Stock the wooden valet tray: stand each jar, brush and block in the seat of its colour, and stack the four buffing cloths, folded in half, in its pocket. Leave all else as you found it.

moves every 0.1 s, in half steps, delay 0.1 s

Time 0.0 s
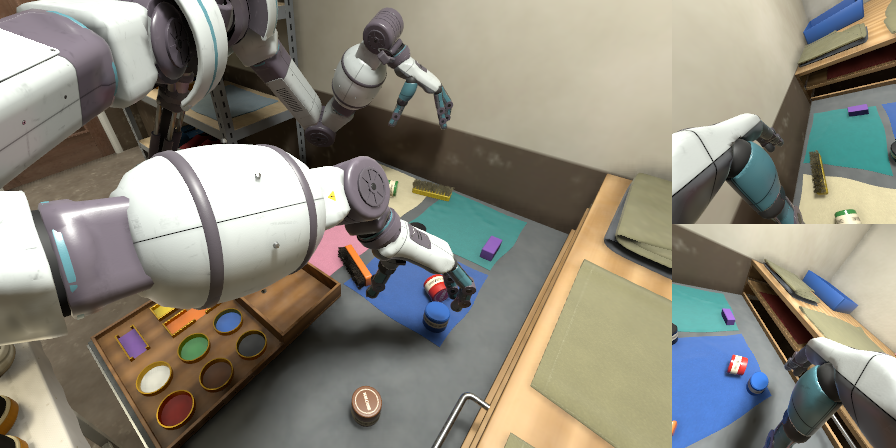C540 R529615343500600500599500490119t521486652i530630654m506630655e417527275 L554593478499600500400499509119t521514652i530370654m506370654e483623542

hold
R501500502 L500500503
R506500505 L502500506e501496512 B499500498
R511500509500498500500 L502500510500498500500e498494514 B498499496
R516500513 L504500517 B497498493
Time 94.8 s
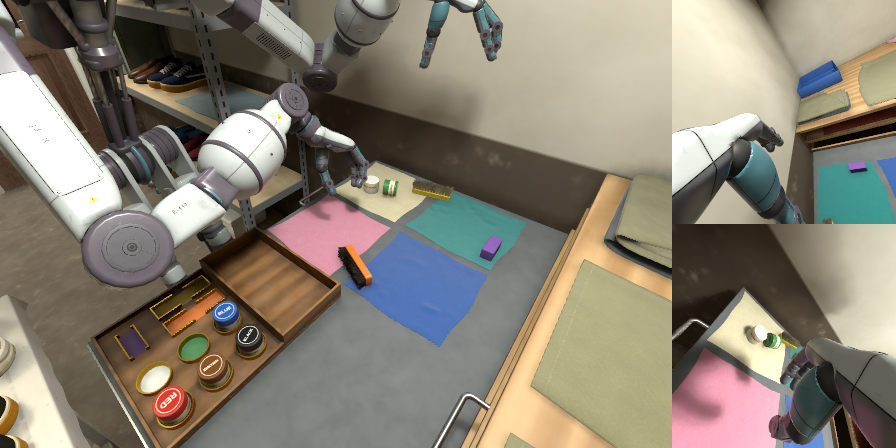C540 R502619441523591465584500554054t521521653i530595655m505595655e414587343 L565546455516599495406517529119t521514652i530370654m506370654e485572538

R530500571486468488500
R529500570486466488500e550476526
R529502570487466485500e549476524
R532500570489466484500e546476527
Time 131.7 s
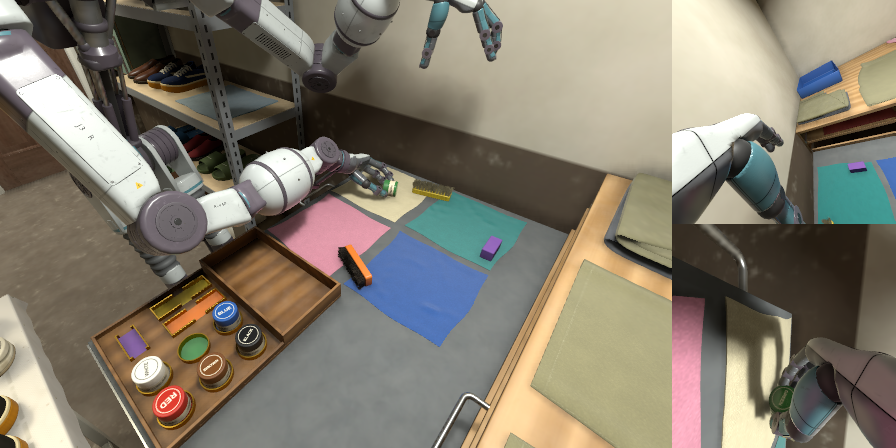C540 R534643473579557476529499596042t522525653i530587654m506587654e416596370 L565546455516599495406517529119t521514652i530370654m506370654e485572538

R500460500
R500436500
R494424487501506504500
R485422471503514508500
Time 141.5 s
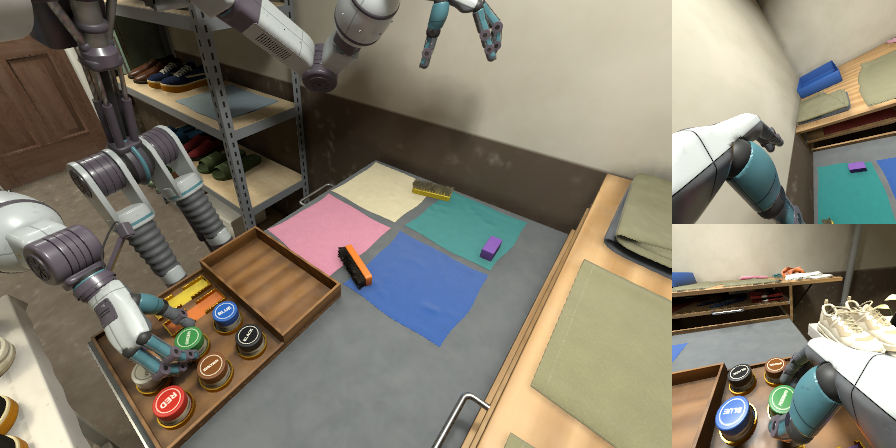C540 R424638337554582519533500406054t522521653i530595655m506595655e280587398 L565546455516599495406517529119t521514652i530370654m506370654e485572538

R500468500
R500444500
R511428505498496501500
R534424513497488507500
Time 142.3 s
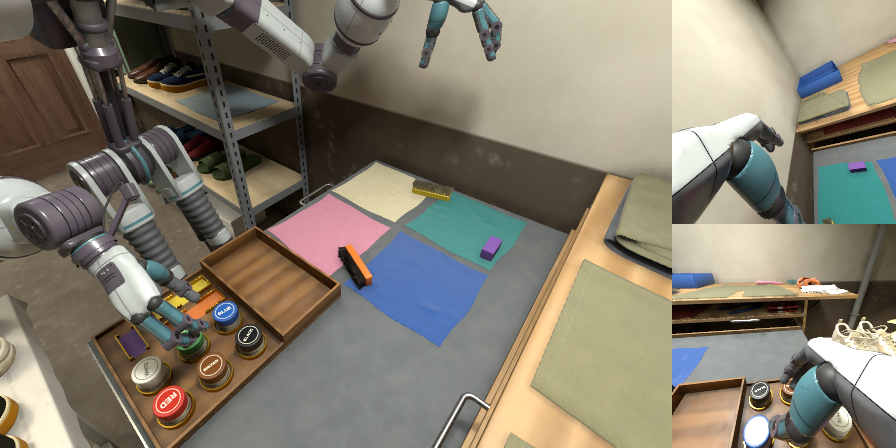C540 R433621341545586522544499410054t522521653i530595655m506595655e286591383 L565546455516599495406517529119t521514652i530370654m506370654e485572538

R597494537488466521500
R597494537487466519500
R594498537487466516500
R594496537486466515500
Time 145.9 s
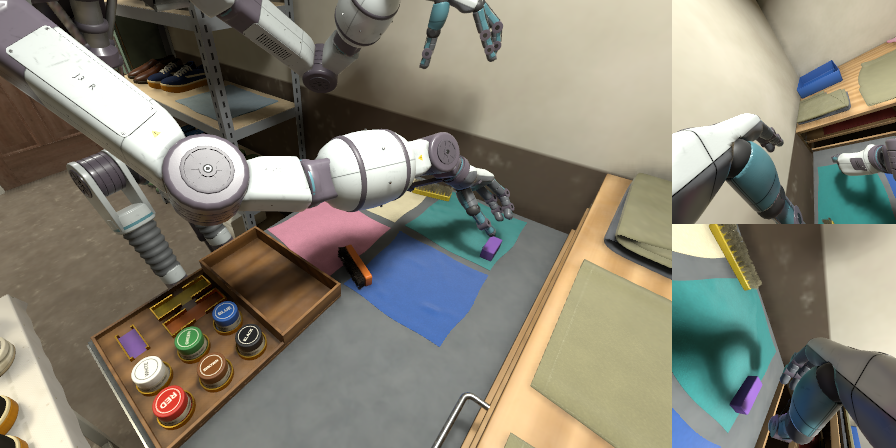C540 R592625404553571453566501575054t522521653i530595655m506595655e447565358 L565546455516599495406517529119t521514652i530370654m506370654e485572538

R501502502502498499500
hold
hold
hold
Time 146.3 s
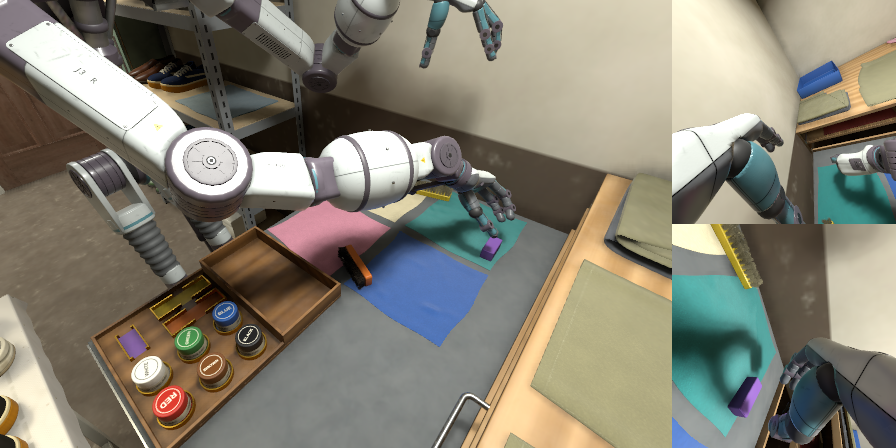C540 R593625404554570454564500576054t522521653i530595655m506595655e448564358 L565546455516599495406517529119t521514652i530370654m506370654e485572538

hold
Rt500499500i500501500
Rt500493501i499509502m500490496
Rt500481502i496517502m500473478
Rt500475500i493527499m501463455
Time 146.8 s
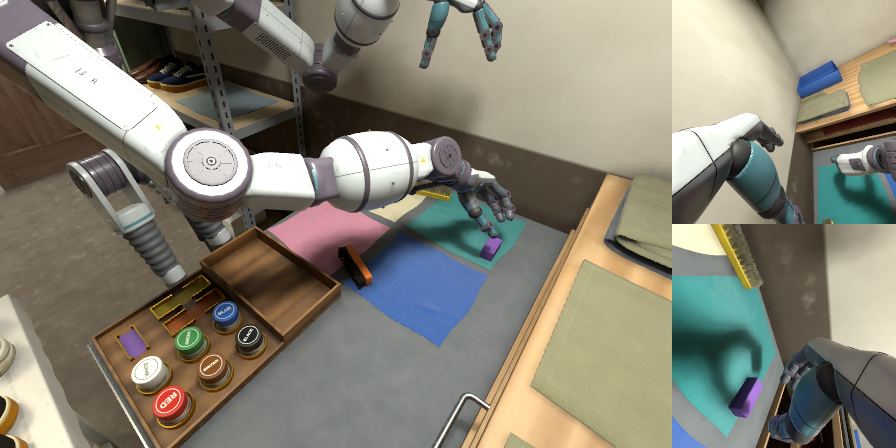C540 R593626405554571454564500576056t521519654i530598655m506593654e448564358 L565546455516599495406517529119t521514652i530370654m506370654e485572538

Rt500475498i493525497m502471451
Rt500482497m502488463
Rm501497485
Rm500500493
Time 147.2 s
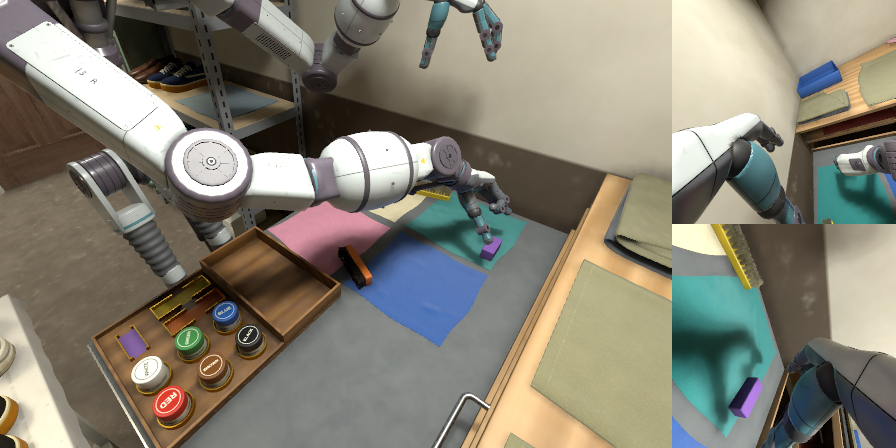C540 R593626405554571454564500576081t521489653i522628653m508554600e448564358 L565546455516599495406517529119t521514652i530370654m506370654e485572538

Rm500500497
R500502500t500504501i500497501
R500504500t500507501i500493501e504494495
R500510500t500510501i500491501e507490495
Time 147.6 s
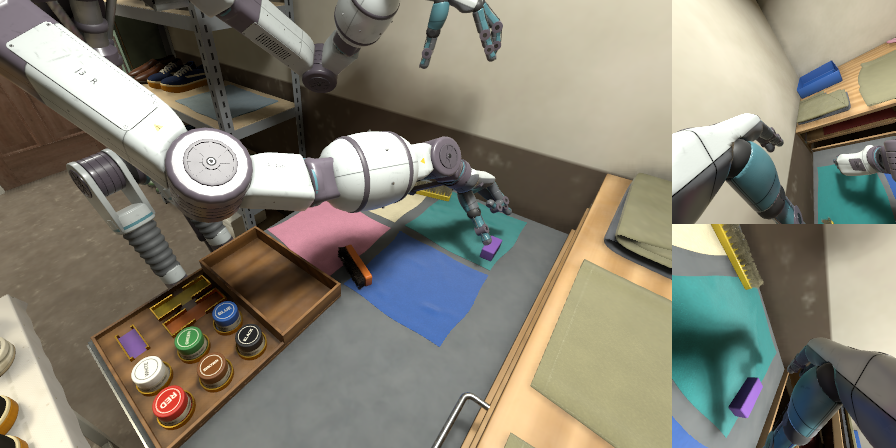C540 R593626404554571454564500576083t522487652i522627654m508554593e448564358 L565546455516599495406517529119t521514652i530370654m506370654e485572538

R502518499t500511501i500490500e508490497
R500526500t500511500i500496500e507490503
R500534500t500505500i500496500e508490504
R501534502t500504500i500497500e510490508
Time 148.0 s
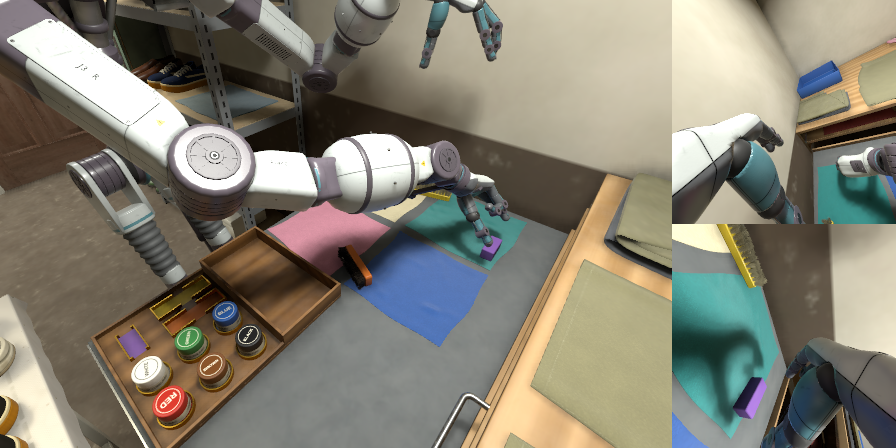C540 R593629404554571454565500576064t522500653i522615655m508554593e450562358 L565546455516599495406517529119t521514652i530370654m506370654e485572538

R500538500t500503500i500495500m500500499
R500538500t500501500i499500500m500500499
R500538497t500501500i500499500m500499500
R500536500m500500501
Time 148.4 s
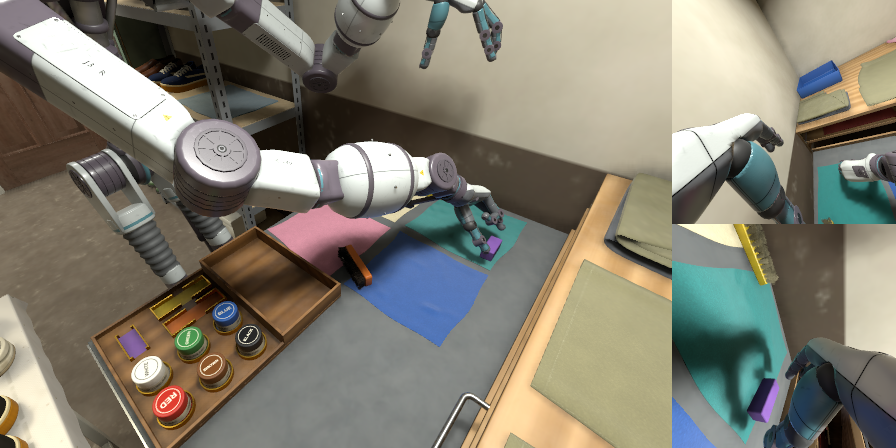C540 R593637405554571454564500576058t522505653i522611655m508554592e451562361 L565546455516599495406517529119t521514652i530370654m506370654e485572538

R500532500500498500500i500499500
R500524500
R500516497
R500508503
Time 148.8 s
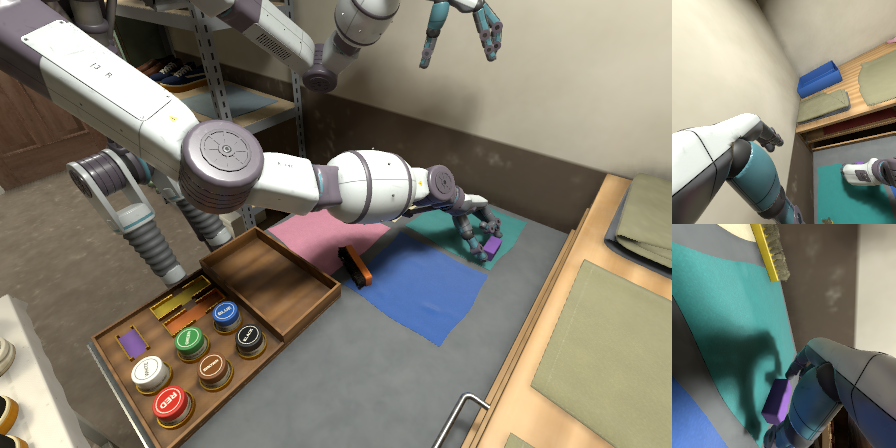C540 R593643404554571455564500577058t522505653i521611655m508554593e451564364 L565546455516599495406517529119t521514652i530370654m506370654e485572538

R500504500
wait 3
Rt499503500i500498500
Rt499505500i500496500
hold
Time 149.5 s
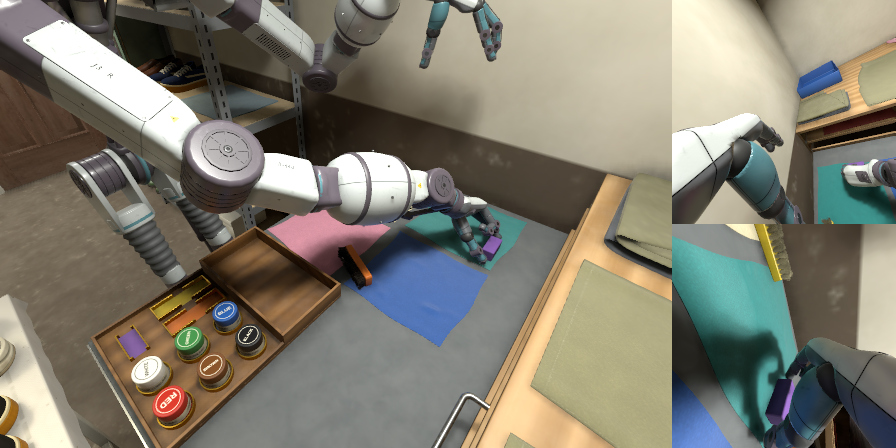C540 R593644404554571455564500577057t522505653i521611655m508554593e451564365 L565546455516599495406517529119t521514652i530370654m506370654e485572538

Rt500504500i500496500
Rt500504500i500496500
Rt500504500i500496500
Rt500504500i500496500
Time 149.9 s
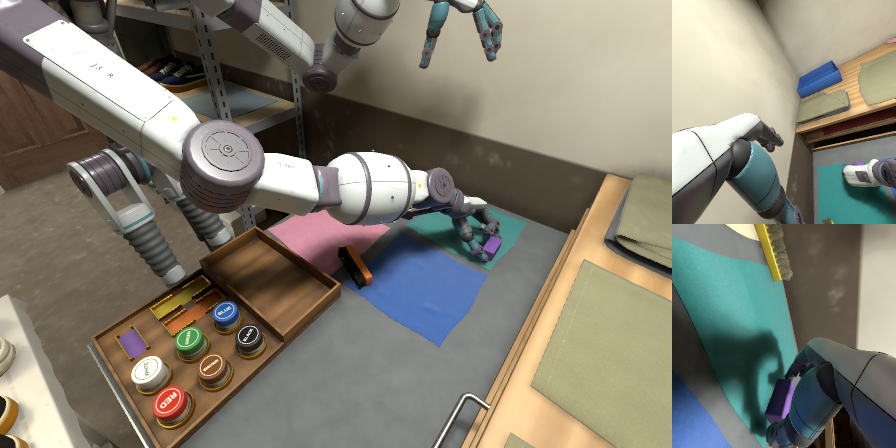C540 R593644404554571455564500577048t521511653i521605655m508554593e451564365 L565546455516599495406517529119t521514652i530370654m506370654e485572538

Rt500504500i500496500
Rt500504500i500496500
Rt500504500i500496500
Rt500504500i500495500
Rt500501500i500498500m500500499
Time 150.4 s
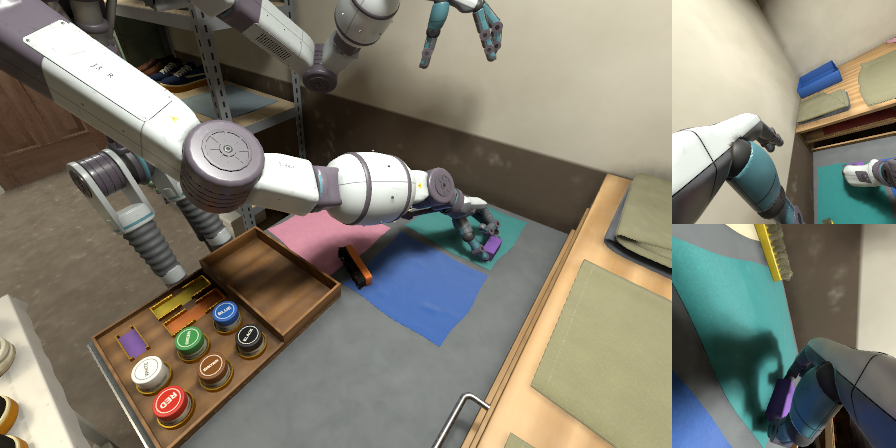C540 R593644404554571455564500577041t521516653i521600655m508554593e451564365 L565546455516599495406517529119t521514652i530370654m506370654e485572538

Rt501507499i501493499m500500497
Rt501512499i502488499m500499496
Rt501514499i502487499m500500496
Rt501515498i502485498m500500496
Rt501515498i501485498m500500496
Rm500500496
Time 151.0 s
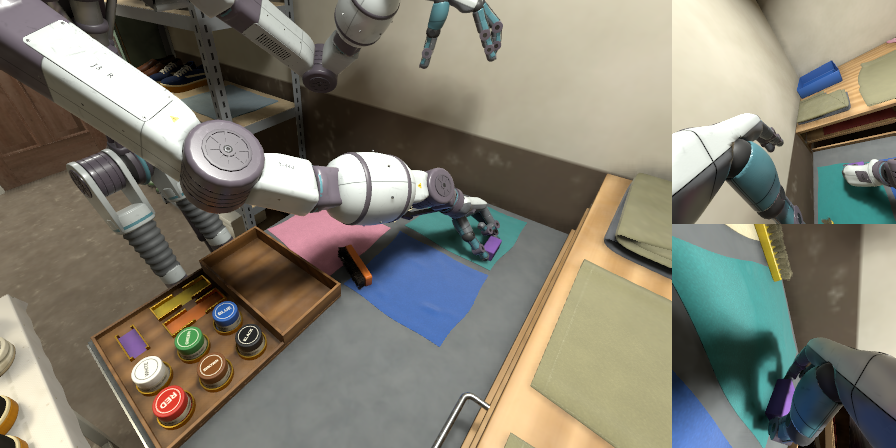C540 R593644404554571455564500577037t522518653i522597655m508554588e451564365 L565546455516599495406517529119t521514652i530370654m506370654e485572538

Rm500500496
hold
R500498500m500500496
R500490500
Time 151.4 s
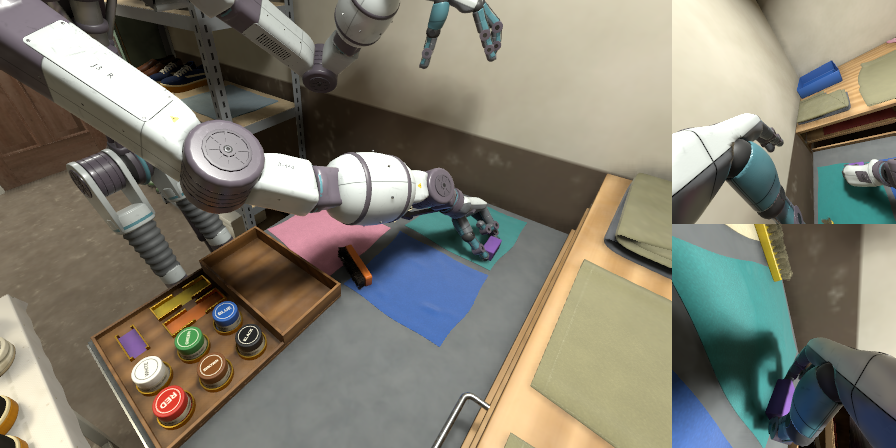C540 R593644404554571455564500577037t522519653i521597654m508554583e451564365 L565546455516599495406517529119t521514652i530370654m506370654e485572538

R500478500m500501497
R500454500
R497434500
R487416495502498503500
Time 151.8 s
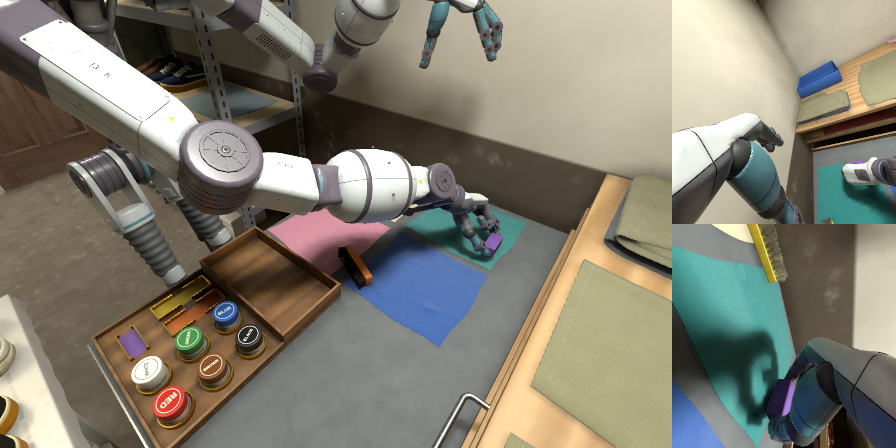C540 R593640405555570455564500577037t522519653i521597654m508555580e451563363 L565546455516599495406517529119t521514652i530370654m506370654e485572538

R471414491505494507500e493460417
R442434477507488510500e479456393
R415466469510482515500
R400490462513480518500
